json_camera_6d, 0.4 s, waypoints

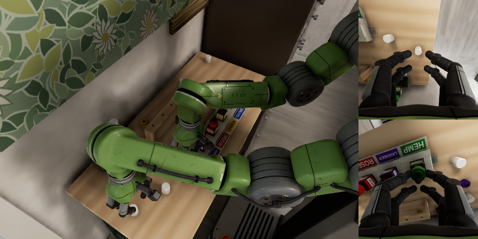R 27 102 784, -1 63 78, -73 53 -44, 24, tips 18 -19 147, 18 20 147, -18 11 144, -18 -11 144. L -122 205 631, -2 62 78, -53 66 -54, 28, tips 18 22 147, 18 -22 147, -18 -22 147, -18 22 147. Base. Camera 763, 2 -62 -78
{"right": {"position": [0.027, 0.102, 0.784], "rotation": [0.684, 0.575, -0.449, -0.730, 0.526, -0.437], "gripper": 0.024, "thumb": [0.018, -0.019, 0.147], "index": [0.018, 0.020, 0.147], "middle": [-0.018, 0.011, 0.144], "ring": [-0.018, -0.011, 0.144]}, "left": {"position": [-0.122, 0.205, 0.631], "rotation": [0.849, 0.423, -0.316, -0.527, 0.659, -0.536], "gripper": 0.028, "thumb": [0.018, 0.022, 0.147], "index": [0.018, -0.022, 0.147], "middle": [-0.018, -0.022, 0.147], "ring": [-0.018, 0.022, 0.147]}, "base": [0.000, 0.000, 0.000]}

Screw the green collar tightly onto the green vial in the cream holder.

{"right": {"position": [0.042, 0.099, 0.787], "rotation": [-0.145, 0.768, -0.624, -0.989, -0.123, 0.078], "gripper": 0.008, "thumb": [0.018, -0.011, 0.144], "index": [0.017, 0.006, 0.142], "middle": [-0.018, 0.007, 0.142], "ring": [-0.018, -0.007, 0.142]}, "left": {"position": [-0.122, 0.205, 0.631], "rotation": [0.849, 0.423, -0.316, -0.527, 0.659, -0.537], "gripper": 0.027, "thumb": [0.018, 0.022, 0.147], "index": [0.018, -0.022, 0.147], "middle": [-0.018, -0.022, 0.147], "ring": [-0.018, 0.021, 0.147]}, "base": [0.000, 0.000, 0.000]}
